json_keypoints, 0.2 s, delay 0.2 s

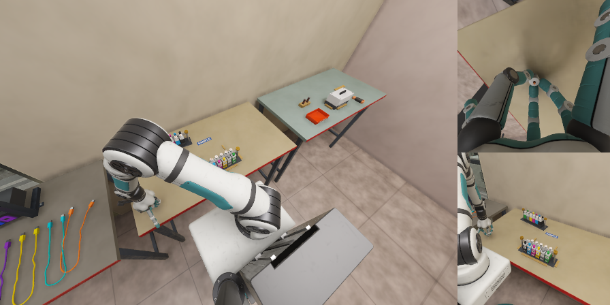R 425 369 23, 0 0 -100, 29 -96 0, 15, tips 0 -14 148, 112 -37 129, 10 14 148, -10 13 148, -113 -36 129. Base. Camera 3 151 861, 49 -31 -82, -53 -85 0
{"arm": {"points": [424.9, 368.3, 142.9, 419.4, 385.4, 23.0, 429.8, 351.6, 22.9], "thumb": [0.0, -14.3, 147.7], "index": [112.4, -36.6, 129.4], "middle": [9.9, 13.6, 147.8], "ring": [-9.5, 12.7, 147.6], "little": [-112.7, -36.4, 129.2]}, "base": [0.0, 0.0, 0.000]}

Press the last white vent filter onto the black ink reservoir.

{"arm": {"points": [425.0, 367.6, 147.0, 421.6, 377.6, 27.0, 427.6, 358.0, 27.0], "thumb": [0.0, 4.1, 136.1], "index": [104.5, -33.8, 136.2], "middle": [-0.3, -0.6, 137.4], "ring": [0.5, -0.4, 137.9], "little": [-104.8, -33.7, 136.0]}, "base": [0.0, 0.1, 0.000]}
